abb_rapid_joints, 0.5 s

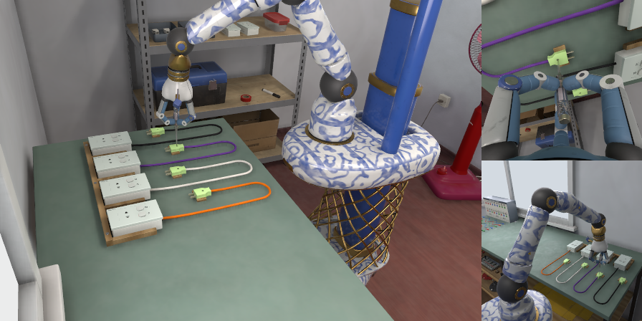R joints 4 27 -10 97 1 52 34, 540 -118 96, 7 -9 -99, 68 -73 11, 8, tips 0 -12 132, 10 5 132, -12 5 131. Torso joints 429. Base. Camera 831 964 686, -36 -76 -54, -92 40 5
MoveAbsJ [4.3,27.0,-9.8,96.7,0.6,51.9,33.6], vmax, fine, tool0;
g_MoveTo 7.9;
Set_thumb [0.0,-11.9,131.6];
Set_index [10.0,4.6,131.5];
Set_middle [-11.9,5.1,131.3];
Set_torso [429.4];
Set_base [0.0,0.0,0.0];

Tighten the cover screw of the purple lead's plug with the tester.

MoveAbsJ [7.2,26.4,-6.6,95.8,0.2,52.4,21.2], vmax, fine, tool0;
g_MoveTo 0.0;
Set_thumb [-1.0,1.9,121.6];
Set_index [-7.0,-2.4,117.6];
Set_middle [9.1,-7.2,111.3];
Set_base [0.0,0.1,0.0];
